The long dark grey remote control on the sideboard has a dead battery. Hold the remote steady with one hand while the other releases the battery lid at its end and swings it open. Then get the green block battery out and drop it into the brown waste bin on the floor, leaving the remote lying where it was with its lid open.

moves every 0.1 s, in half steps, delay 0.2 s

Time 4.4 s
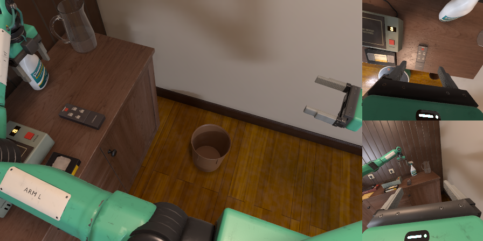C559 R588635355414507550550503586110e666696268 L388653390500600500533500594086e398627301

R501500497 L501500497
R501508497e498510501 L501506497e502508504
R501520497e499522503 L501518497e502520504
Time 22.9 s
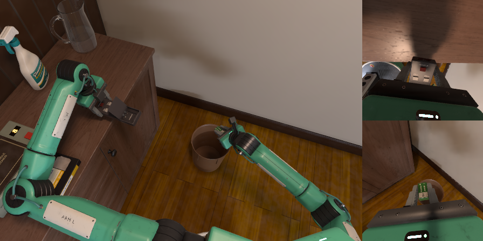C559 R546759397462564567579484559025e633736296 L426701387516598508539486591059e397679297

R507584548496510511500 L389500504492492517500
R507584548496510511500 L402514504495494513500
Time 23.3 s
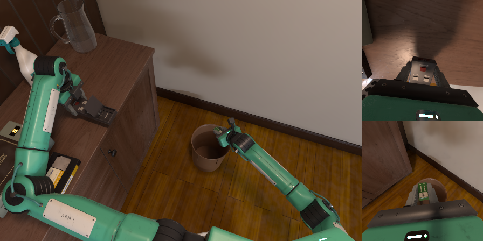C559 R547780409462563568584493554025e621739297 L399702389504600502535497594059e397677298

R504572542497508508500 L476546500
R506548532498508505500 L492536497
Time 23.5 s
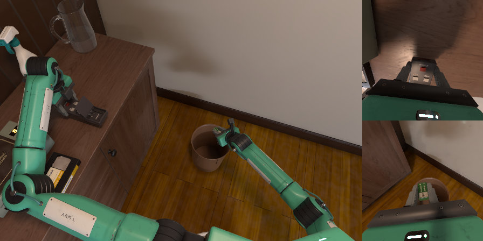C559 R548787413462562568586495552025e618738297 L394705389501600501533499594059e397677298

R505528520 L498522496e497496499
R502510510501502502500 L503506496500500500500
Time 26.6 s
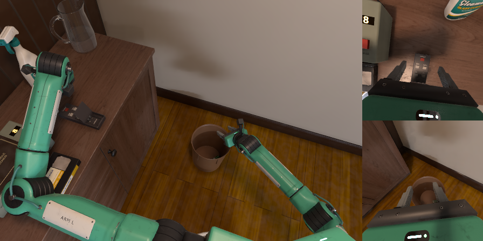C559 R556778407463562570588500547055e630741292 L393691388469595511533500594086e397677297

R503488492 L503488496
L501494497501500502500
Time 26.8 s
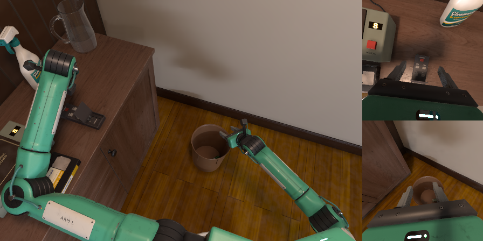C559 R558773404463562570588500547055e634741291 L394686388461591514533500594086e397677297

hold
hold
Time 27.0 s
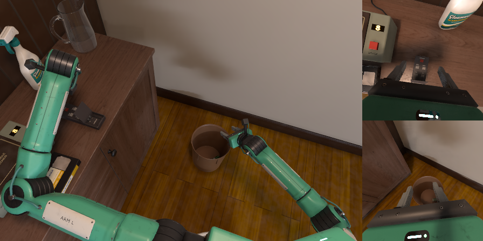C559 R558772403463562569588500547055e635741290 L394685388459590515533500594086e397677297

hold
hold
R500498500
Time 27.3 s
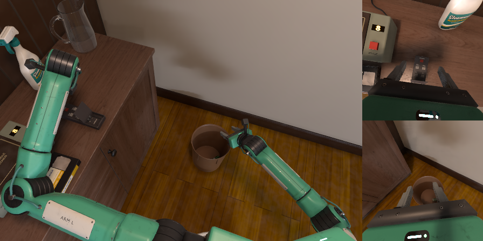C559 R558772403463562569588500547055e635741290 L394685388458590515533500594086e397677297

hold
R500498500
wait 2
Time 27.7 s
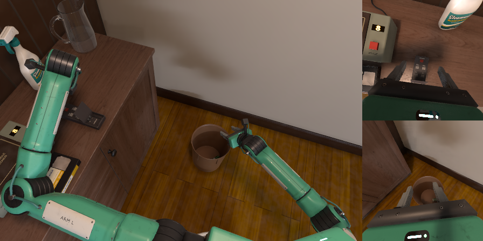C559 R558772404463562569588500547055e635741291 L394685388458590515533500594086e397677297

hold
hold
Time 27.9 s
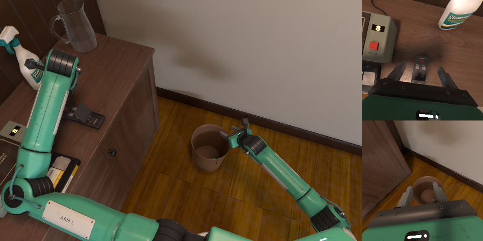C559 R558772404463562569588500547055e635741291 L394685388458590515533500594086e397677297

hold
hold
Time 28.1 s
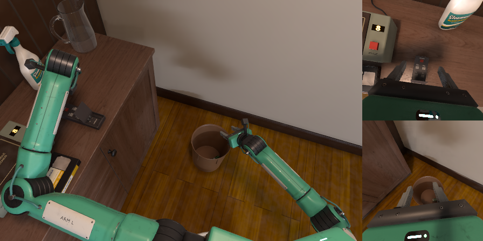C559 R558772404463562569588500547055e635741291 L394685388458590515533500594086e397677297

hold
hold
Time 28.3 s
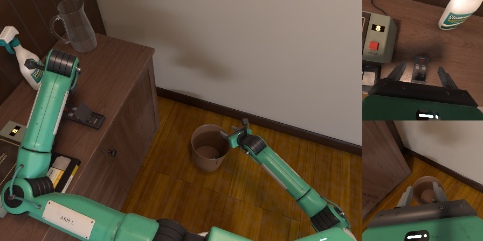C559 R558772404463562569588500547055e635741291 L394685388458590515533500594086e397677297

done
